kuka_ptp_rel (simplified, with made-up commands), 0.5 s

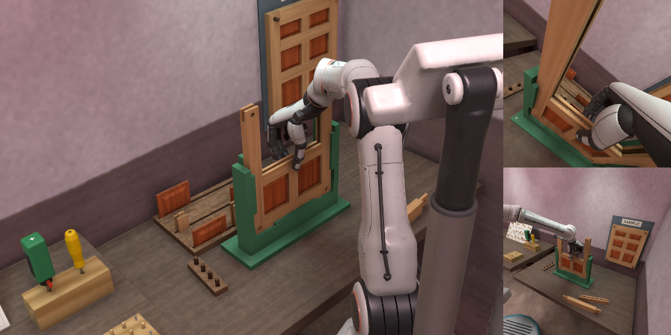R joints 51 21 92 18 53 -75, 526 -428 240, -6 2 -100, 99 -16 -7, 22, tips 24 44 178, 31 89 177, 5 86 175, -14 57 94, -30 55 85. Torso joints 430. Base. Camera -205 745 1133, 49 -67 -55, -83 -56 -5

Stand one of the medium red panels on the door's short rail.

PTP_REL {A1 -0.10, A2 -0.54, A3 -1.44, A4 -1.59, A5 1.96, A6 0.94}
GRIP(40.6)
SET_thumb({thumb_x -1.7, thumb_y -8.7, thumb_z -1.1})
SET_index({index_x 2.6, index_y 8.4, index_z 1.2})
SET_middle({middle_x 2.5, middle_y 11.7, middle_z 2.3})
